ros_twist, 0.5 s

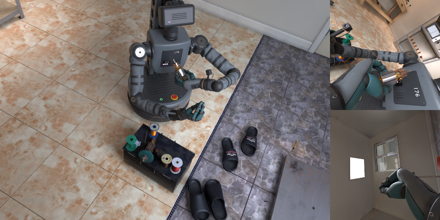R 506 22 565, -7 47 88, 100 5 5, 0, tips 16 44 125, 25 50 126, 7 47 126, -10 43 56, -22 42 51. L 242 16 519, -97 -18 -14, -22 91 35, 35, tips 15 -22 124, 23 -73 125, 6 -71 125, -10 -43 56, -22 -42 51. Camera 1254 -508 1595, -57 26 -78, 29 95 11

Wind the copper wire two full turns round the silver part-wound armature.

right_twist: {linear: {x: 0.048, y: -0.029, z: 0.021}, angular: {x: 0.16, y: 0.12, z: -0.16}}
right_gripper: {position: 0.000}
right_thumb: {thumb_x: 0.000, thumb_y: 0.000, thumb_z: 0.000}
right_index: {index_x: 0.000, index_y: 0.000, index_z: 0.000}
right_middle: {middle_x: 0.000, middle_y: 0.000, middle_z: 0.000}
right_ring: {ring_x: 0.000, ring_y: 0.000, ring_z: 0.000}
right_little: {little_x: 0.000, little_y: 0.000, little_z: 0.000}
left_twist: {linear: {x: 0.065, y: 0.005, z: 0.101}, angular: {x: -0.33, y: -0.02, z: 0.40}}
left_gripper: {position: 0.020}
left_thumb: {thumb_x: 0.000, thumb_y: 0.000, thumb_z: 0.000}
left_index: {index_x: 0.000, index_y: 0.000, index_z: 0.000}
left_middle: {middle_x: 0.000, middle_y: 0.000, middle_z: 0.000}
left_ring: {ring_x: 0.000, ring_y: 0.000, ring_z: 0.000}
left_little: {little_x: 0.000, little_y: 0.000, little_z: 0.000}
